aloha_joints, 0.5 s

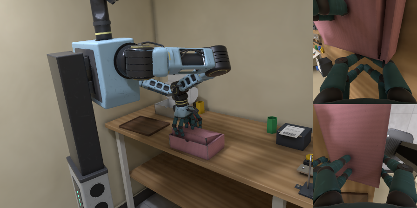R joints 85 15 -118 101 -105 62 76, 386 -14 899, 6 1 -100, -97 -25 -6, 64, tips 18 -39 131, 19 40 131, -19 40 131, -19 -39 130. L joints 54 29 -85 69 102 -43 -57, 504 36 851, 4 -62 -78, -20 76 -62, 0, tips 18 5 130, 19 -5 131, -19 -7 130, -19 3 130. Torso joints 812. Base. Camera -290 -918 1410, 48 82 -31, 84 -53 -10
[0.945, 0.506, -1.492, 1.196, 1.788, -0.753, -0.992, 0.00, 0.018, 0.005, 0.130, 0.019, -0.005, 0.131, -0.019, -0.007, 0.130, -0.019, 0.003, 0.130, 1.488, 0.266, -2.055, 1.756, -1.831, 1.082, 1.334, 0.57, 0.018, -0.039, 0.131, 0.019, 0.040, 0.131, -0.019, 0.040, 0.131, -0.019, -0.039, 0.130, 0.812, 0.000, 0.000, 0.000]

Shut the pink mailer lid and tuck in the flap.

[0.946, 0.512, -1.496, 1.211, 1.783, -0.750, -0.982, 0.00, 0.018, -0.015, 0.119, 0.019, 0.025, 0.111, -0.019, 0.022, 0.111, -0.019, -0.026, 0.110, 1.436, 0.234, -2.022, 1.617, -1.651, 1.133, 1.160, 0.28, 0.018, -0.026, 0.130, 0.019, 0.021, 0.128, -0.019, 0.021, 0.128, -0.019, -0.020, 0.128, 0.811, 0.000, 0.000, 0.000]
